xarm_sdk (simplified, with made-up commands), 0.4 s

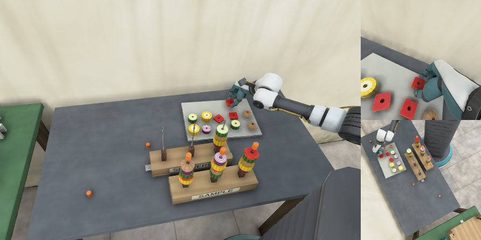R 466 -517 47, 27 22 -94, 62 -78 0, 18, tips 15 23 124, 15 69 125, 7 44 71, -10 40 63, -21 39 56. Base. Camera 327 265 791, 29 -58 -76, -87 -48 4
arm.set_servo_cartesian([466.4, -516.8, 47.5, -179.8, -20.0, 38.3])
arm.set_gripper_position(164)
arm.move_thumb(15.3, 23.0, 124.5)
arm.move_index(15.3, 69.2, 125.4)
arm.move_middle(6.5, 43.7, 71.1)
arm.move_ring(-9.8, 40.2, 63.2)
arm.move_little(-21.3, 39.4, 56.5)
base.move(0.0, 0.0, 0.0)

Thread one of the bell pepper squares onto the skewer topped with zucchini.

arm.set_servo_cartesian([456.8, -465.3, 120.7, -179.9, -20.0, 54.8])
arm.set_gripper_position(32)
arm.move_thumb(15.4, 27.6, 124.1)
arm.move_index(15.4, 65.8, 124.9)
arm.move_middle(6.5, 43.7, 68.9)
arm.move_ring(-9.8, 41.2, 60.2)
arm.move_little(-21.3, 40.4, 54.5)
